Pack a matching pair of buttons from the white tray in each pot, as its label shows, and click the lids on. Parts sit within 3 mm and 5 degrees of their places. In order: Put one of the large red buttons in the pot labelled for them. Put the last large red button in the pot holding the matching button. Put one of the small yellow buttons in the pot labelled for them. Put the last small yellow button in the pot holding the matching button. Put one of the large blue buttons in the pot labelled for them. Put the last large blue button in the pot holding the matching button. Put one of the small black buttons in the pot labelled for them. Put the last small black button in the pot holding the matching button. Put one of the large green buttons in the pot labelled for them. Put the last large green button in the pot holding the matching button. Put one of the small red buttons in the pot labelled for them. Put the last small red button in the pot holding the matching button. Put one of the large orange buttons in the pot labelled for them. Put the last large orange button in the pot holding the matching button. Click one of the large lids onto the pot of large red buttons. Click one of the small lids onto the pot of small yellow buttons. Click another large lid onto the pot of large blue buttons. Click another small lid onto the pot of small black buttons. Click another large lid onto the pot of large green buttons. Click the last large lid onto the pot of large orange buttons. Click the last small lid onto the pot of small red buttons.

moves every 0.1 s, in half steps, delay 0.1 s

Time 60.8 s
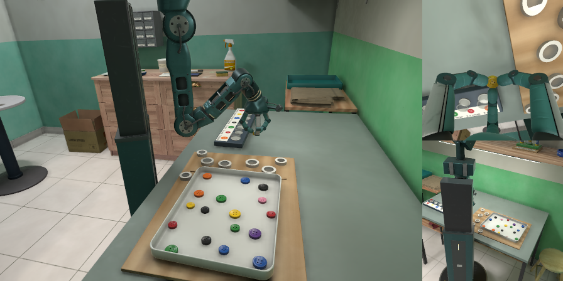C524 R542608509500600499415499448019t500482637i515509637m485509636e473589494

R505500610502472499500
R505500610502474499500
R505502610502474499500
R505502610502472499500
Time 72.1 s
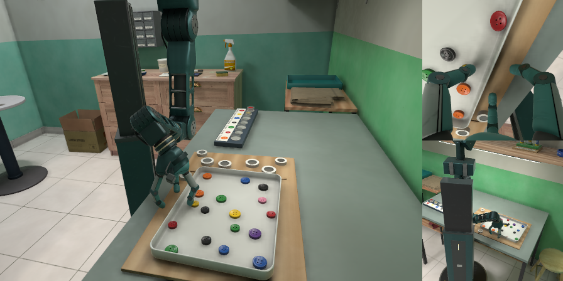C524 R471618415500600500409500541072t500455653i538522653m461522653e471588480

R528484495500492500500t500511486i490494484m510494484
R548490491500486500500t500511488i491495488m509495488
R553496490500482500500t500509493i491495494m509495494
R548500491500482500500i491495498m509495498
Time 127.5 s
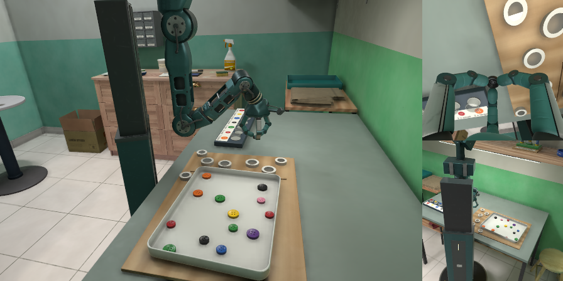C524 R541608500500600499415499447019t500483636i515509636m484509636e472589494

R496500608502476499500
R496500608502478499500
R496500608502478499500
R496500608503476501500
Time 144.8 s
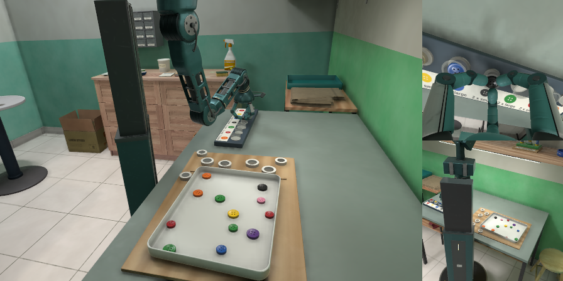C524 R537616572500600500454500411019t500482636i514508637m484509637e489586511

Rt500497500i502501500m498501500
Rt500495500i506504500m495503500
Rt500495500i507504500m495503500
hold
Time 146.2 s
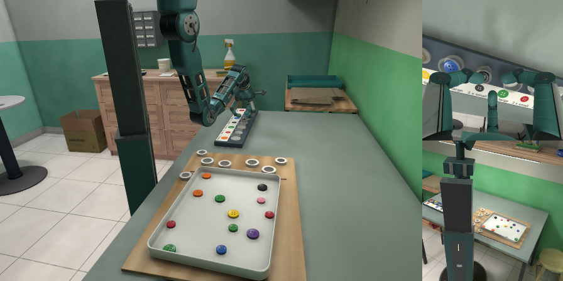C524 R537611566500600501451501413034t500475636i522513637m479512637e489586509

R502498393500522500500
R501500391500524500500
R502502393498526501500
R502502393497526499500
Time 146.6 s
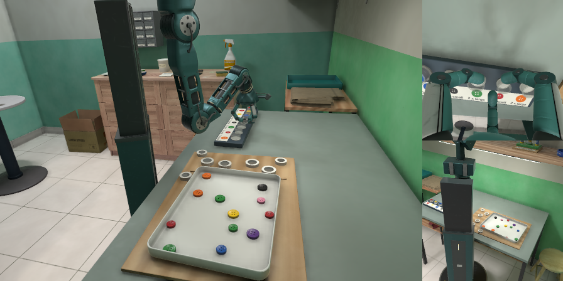C524 R537609543500600501437501422034t500475636i522513637m479512637e481589498

R502500393497524499500
R502500393498522501500
R504502392498520501500
R504502392498520501500
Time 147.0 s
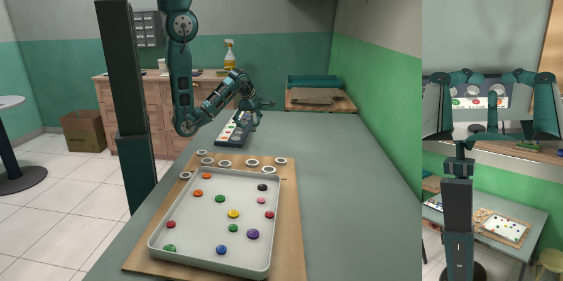C524 R538610520500600501424501435034t500475636i522513637m479512637e471589493

R502500393498522501500
R502500393498522501500
R500500391498520501500
R493500391498520501500
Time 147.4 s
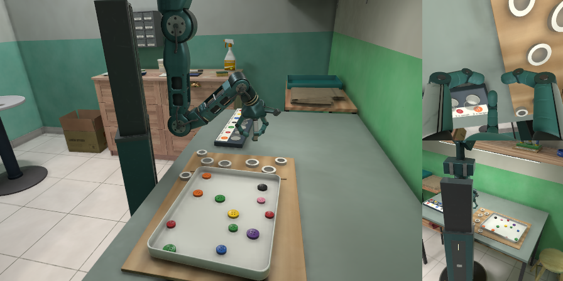C524 R538610496500600501415501448034t500475636i522513637m479512637e469589495

R484500394496520501500
R475502395496522501500
R464500398498522501500
R457500402498520501500
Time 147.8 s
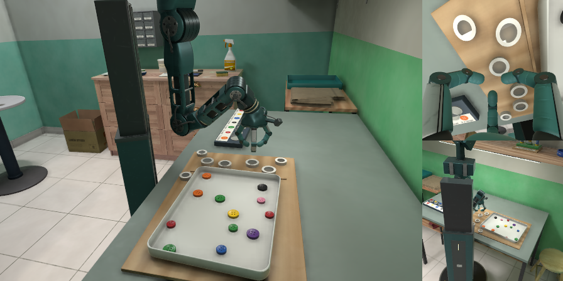C524 R534610473500600501408500462034t500475636i522513637m479512637e472589496

R451500404498520501500
R447500405498520501500
R444500407498522501500
R444500407498522501500
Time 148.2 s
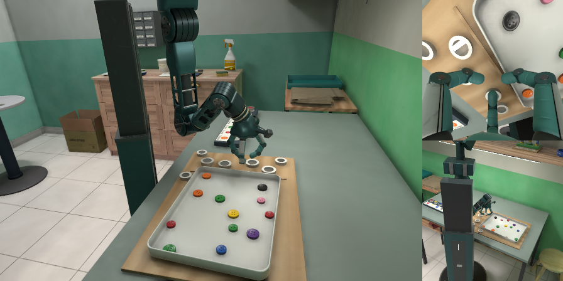C524 R524610452501600501403501477034t500475636i522513637m479512637e475589493

R445500406499520503500
R446502408499520503500
R447508412499520503500
R452514421498516501500
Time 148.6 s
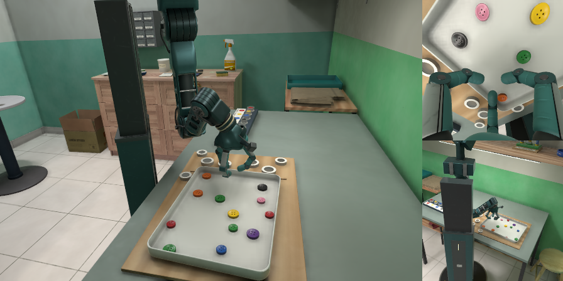C524 R512610433501600501400501493034t500475636i522513637m479512637e478588484

R464524440498514501500
R475532462499512503500
R488530481
R498522492498504501500
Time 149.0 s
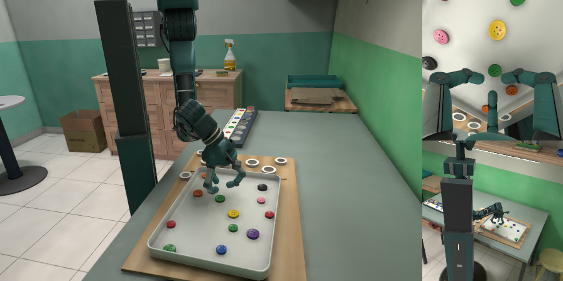C524 R503615419500600501400500504034t500475636i522513637m479512637e477587478

hold
R500502500
R500500500
hold
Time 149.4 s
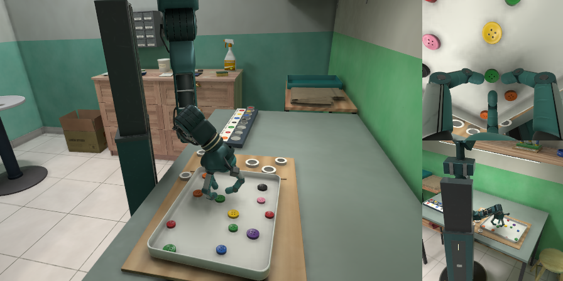C524 R503618418500600500400500506034t500475636i522513637m479512637e477587478

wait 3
R501504502500494500500
R503512501500490500500
R502520499500488500500
R502522499500488500500
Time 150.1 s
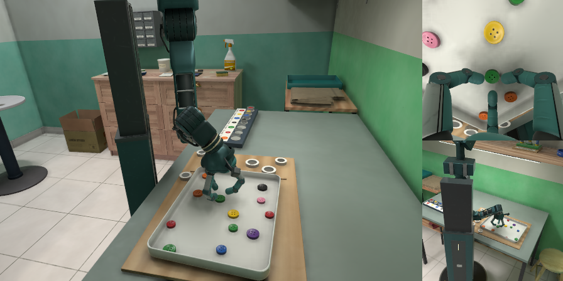C524 R503619418500600500400500502034t500475636i522513637m479512637e477588479

R500518500500492500500
R501512502500496500500
R500506500500498500500
R500502500
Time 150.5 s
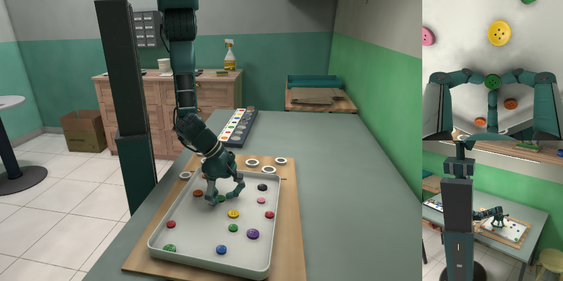C524 R503623418500600500400500495034t500475636i522513637m479512637e477588479

hold
hold
Rt500506500i495497500m504497500
hold
Rm504497500
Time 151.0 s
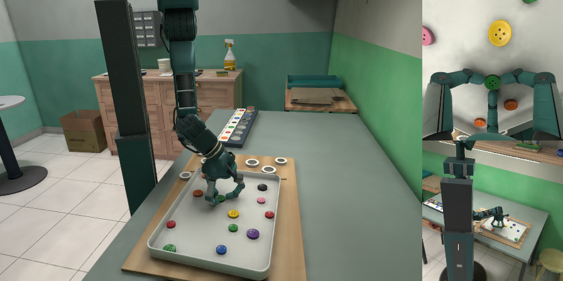C524 R503623418500600500400500495029t500478637i520512637m480511637e477588479

Rt500499500i499500500m501500500
Rt500501498i496498497m504498497
Rt500502497i495497496m505497496
Rt500503498i495497497m505497497
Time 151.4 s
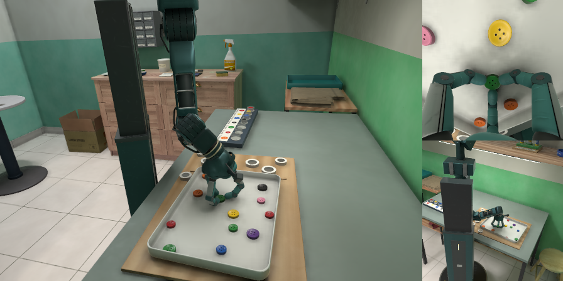C524 R503623418500600500400500495025t500479636i518510636m482510636e477588479

hold
Rt500505498i495497497m505497497
Ri494496497m506496497
Rt500506497i493496496m507496496
R500500500
R500498500t500507496i492495495m508495495
R500490500
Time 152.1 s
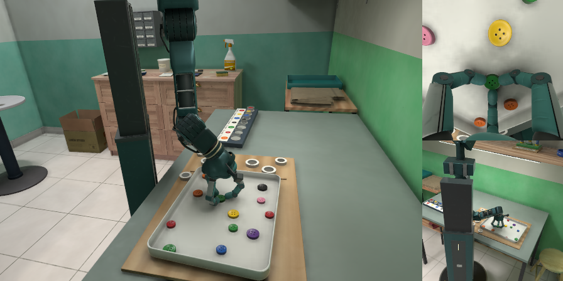C524 R503623418500600500400500495025t500478636i518510636m482510636e477588479

R500480500
R501464502500502500500
R504442505500504500500
R518438526500504500500
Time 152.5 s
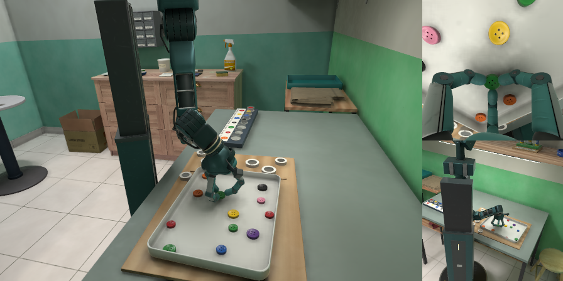C524 R503619418500600500400500496025t500478636i518510636m482510636e477587478

R539454557
R554474579502496499500
R560488590502488499500
R562498592500482500500
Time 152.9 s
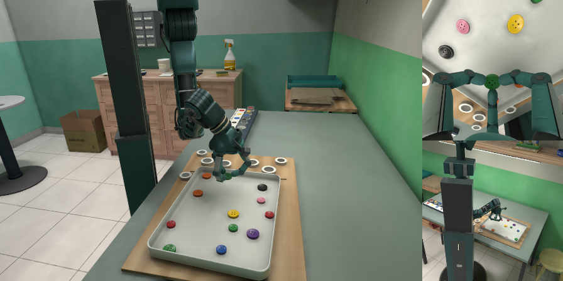C524 R512608431500600500400500495025t500478636i518510636m482510636e478588484

R562502590500480500500
R562500590502478499500
R561500588502478499500
R560502590501478497500i492494495m508494495
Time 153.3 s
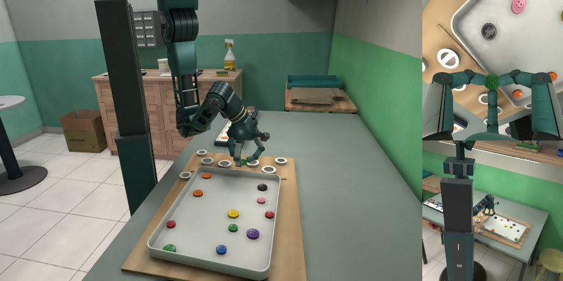C524 R524608449499600499402499481025t500478636i518510636m482510636e477589490

R555500594501478497500
R548500598502478499500i492494495m508494495
R542500600502478499500i492494495m508494495
R532500603501476497500i492494495m508494495
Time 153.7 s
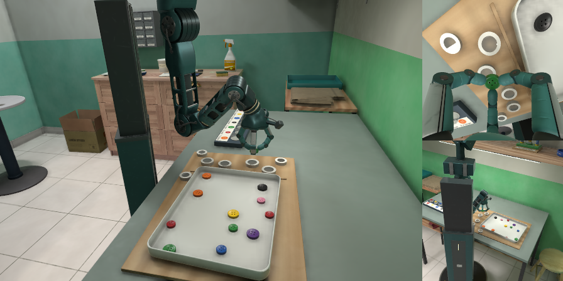C524 R536608469499600499406499465025t500478636i518510636m482510636e475589493

R523500606501476497500i493494495m508494495
R511502608502476499500i493494495m508494495
R502502608502476499500i493494495m508494495
R494500609502476499500i493494495m508494495
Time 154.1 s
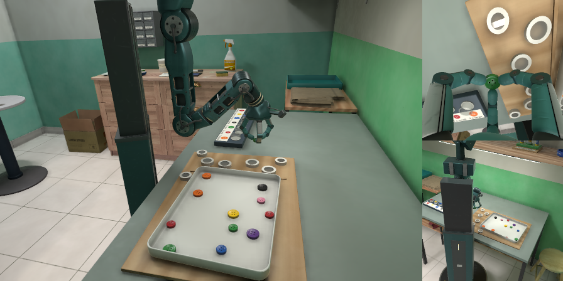C524 R541608492500600499414499449025t500478636i518510636m482510636e473589494

R488500609502476499500i493494495m508493495
R485500607502476499500i493494495m508493495
R483500608502476499500i493494495m508493494
R484500610502476499500i493494495m508493494
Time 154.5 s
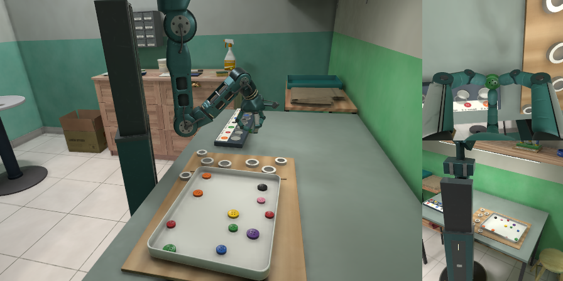C524 R538608519500600499426499433025t500478636i518510636m482510637e474589494

R486502609503476501500i493494495m508493494
R487502605503474501500i493494495m508493494
R487502600502474499500i493494495m508493494
R488502588502478499500i493494495m508493494
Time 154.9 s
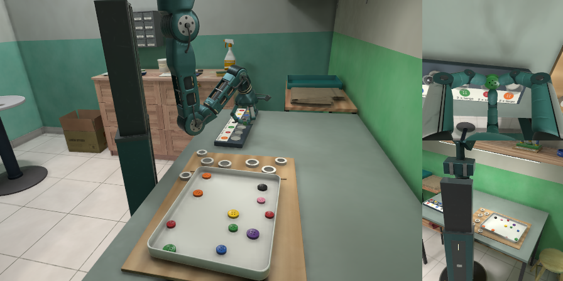C524 R535608539500600499438500422025t500478636i518510636m482510637e479589497

R489506573503484501500i493494495m507493494
R493508550501488502500i493494495m507493494
R496510528500492500500i493494495m507493494
R498508513i493494495m507493494
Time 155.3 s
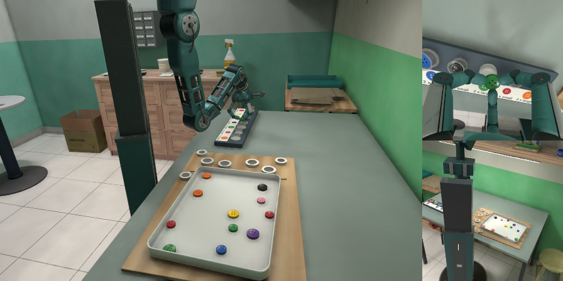C524 R532609555500600499449499414025t500478636i518510636m482510637e483588502

Ri493494495m507493494
Ri493494495m507493494
R502500499i493494495m507493494
Ri493494495m507493494
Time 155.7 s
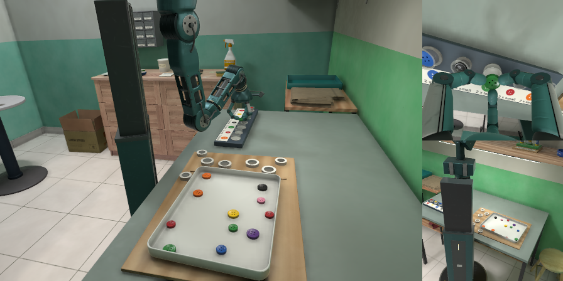C524 R532610557500600500450500413025t500478636i518510636m482510636e483588503

Ri493494496m507493495
Ri493494496m507493495
Rt500508495i493494495m507493494
Ri493494495m507493494
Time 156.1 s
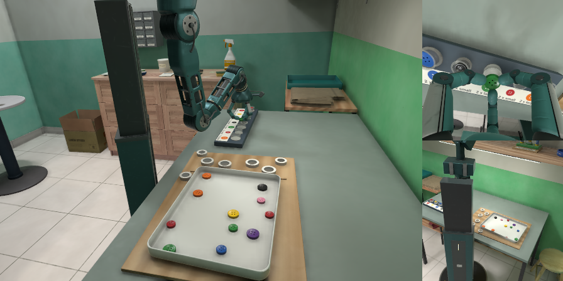C524 R532610557500600500450500413025t500478636i518510637m482510637e483588503

Ri494494495m507493494
Ri494494495m507493494
R498504501i494494495m507493494
R498510501i494494495m507493494
R497516499i494494495m507493494
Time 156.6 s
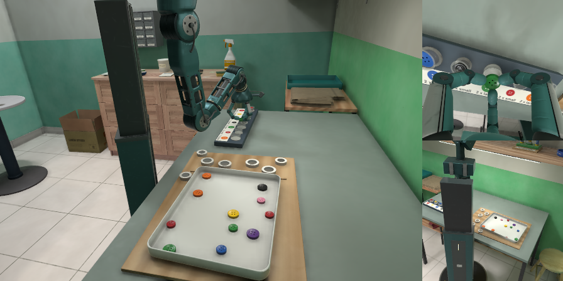C524 R532611557500600500450500413025t500479636i518510637m482510636e483588503

R497520499i494494495m507493494
R498520501i494494495m507493494
R500514500i494494496m507492495
R500506500i494494496m507492495
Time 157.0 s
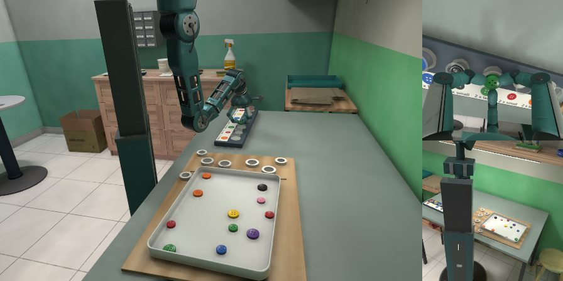C524 R532615557500600500450500413025t500479636i518510637m482510636e482588501

R500502500i494494496m507492495
Ri494494495m507492494
Ri494493495m507492494
Ri494493495m507492494
Rt500504498i497497498m504496498
Rt500501500i499500500m501500500
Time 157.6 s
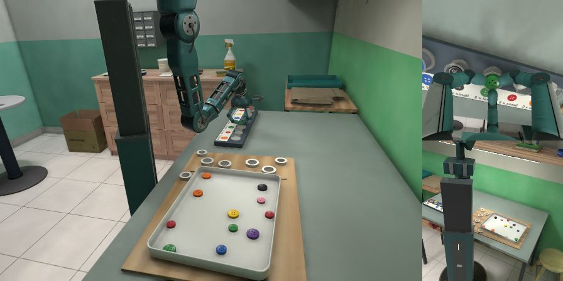C524 R532615557500600500450500413025t500479636i518510637m482510636e481588501

Rt500499500i501501500m499500500
Rt500498500i502501500m498501500
Rt500497500i503502500m497502500
Rt500497500i504502500m497502500
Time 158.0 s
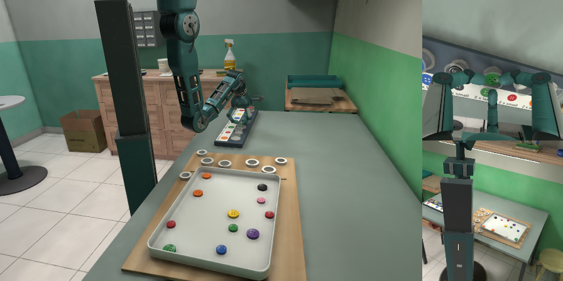C524 R532615557500600500450500413029t500477636i519511637m481511637e481588501

hold
hold
hold
hold
R500490500t500495500i504502500m496503500
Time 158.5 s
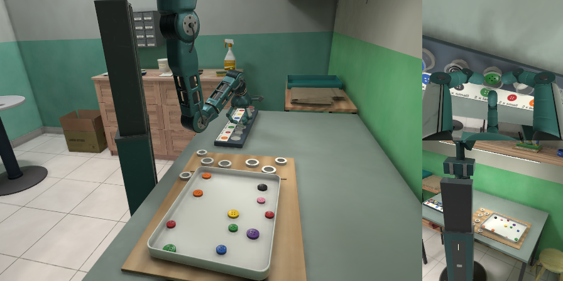C524 R532615557500600500450500413034t500475636i522513637m479512637e481588501

R501476497t500491503i509505504m491505504
R505460482500506500500t500488509i513507511m489506510
R509452462500512500500t500486515i510506513m486508515
R514464431500518500500
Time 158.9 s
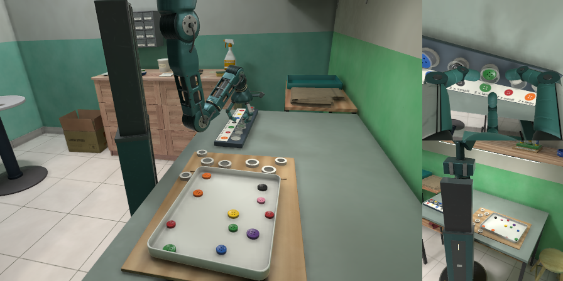C524 R532609554500600500447500415056t500464642i532519644m469518644e483588502

R519482406500522500500i504502506
R522494395500524500500
R521498393498522501500
R521500393498524501500t500499500
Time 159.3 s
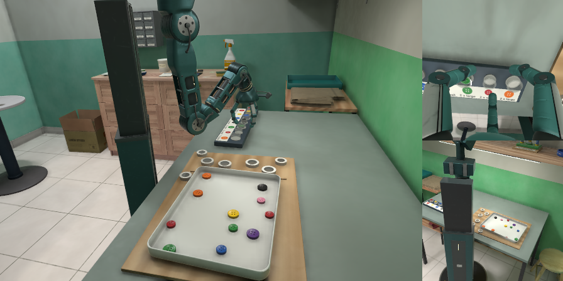C524 R537605534500600501434501425071t500457652i538522652m461522652e480589497

R522500395498526501500
R522502395498526501500
R523500392498526501500
R518500392498526501500
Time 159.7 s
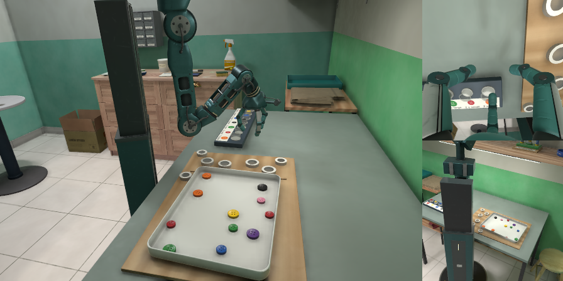C524 R542605508500600501420500441072t500456652i538522653m461522652e476589494

R512500391497526499500
R502500393497526499500
R491500392498526501500
R483500392498526501500
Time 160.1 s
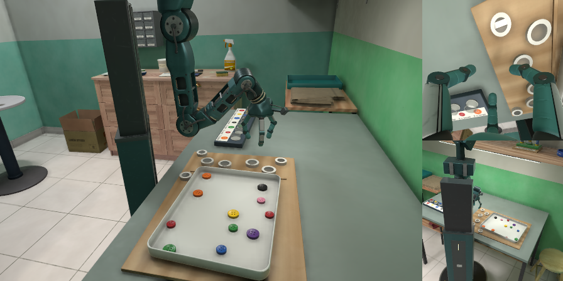C524 R542605487500600501411500455072t500456652i538522653m461522652e477589493

R475500395498524501500
R466502398498522501500
R458502400498522501500
R449500405498522501500
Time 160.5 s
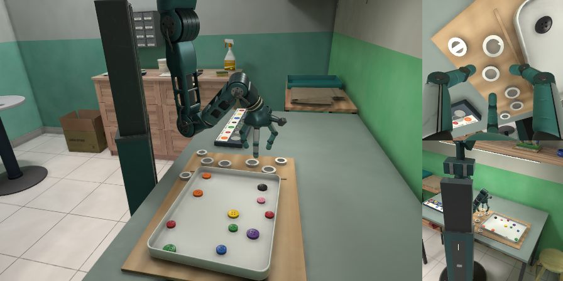C524 R536605464500600501404500472072t500456652i538522653m461522652e478589491

R444500408498522501500
R442500409498522501500
R440500408499522503500
R440500408499522503500
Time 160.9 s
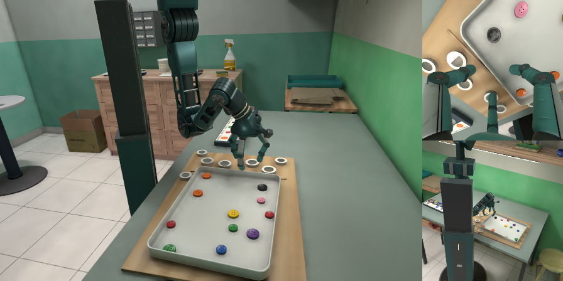C524 R524605444501600500401501489072t500456652i538522653m461522652e479589487

R440500410498524501500
R440500410498524501500
R440500410499522503500
R440500410499518503500
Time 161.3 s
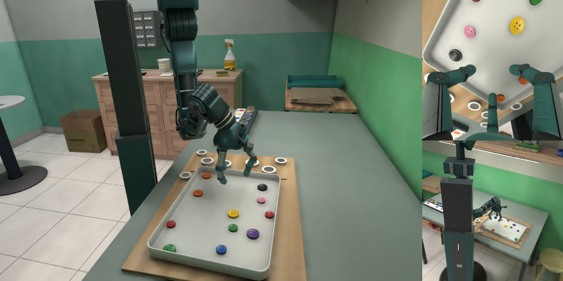C524 R511605425501600500400501506072t500456652i538522653m461522652e479587478

R440500410500518500500
R440498408500518500500
R440498410498516501500
R440500410498516501500
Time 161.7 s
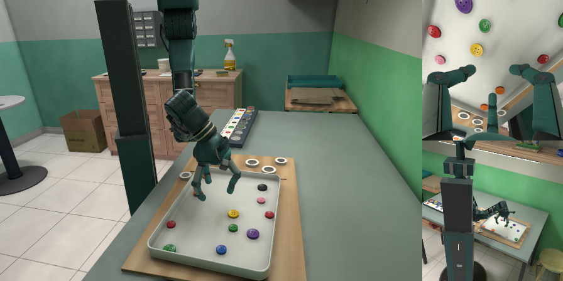C524 R497605405501600501402500520072t500456652i538522653m461522652e477584465

R440500410498516501500
R440500410499516503500
R440498410499518503500
R440498410498518501500
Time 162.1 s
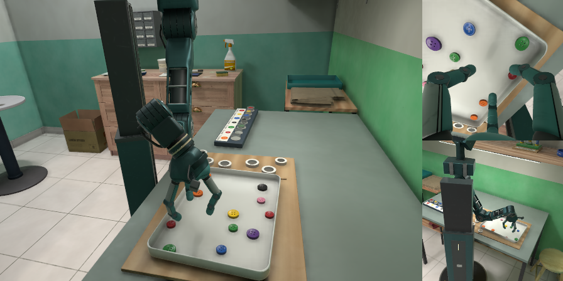C524 R484605385500600501405500531072t500456652i538522653m461522652e472577451

R441500412498516501500
R444506415498516501500
R448514422498516501500
R461524441498514501500
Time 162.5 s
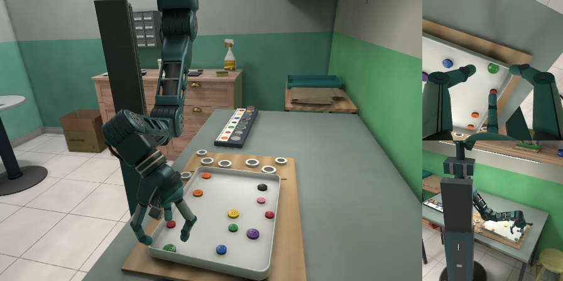C524 R472606366500600501410500543072t500456652i538522653m461522652e466567437

R475532462498512501500
R490530480
R498522492498504501500
hold
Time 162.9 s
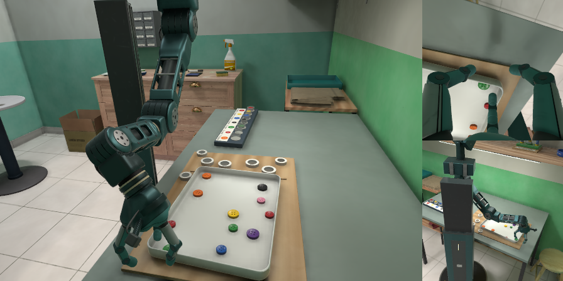C524 R467612359500600501413500549072t500456652i538522653m461522652e463561431

R501504502
hold
hold
hold
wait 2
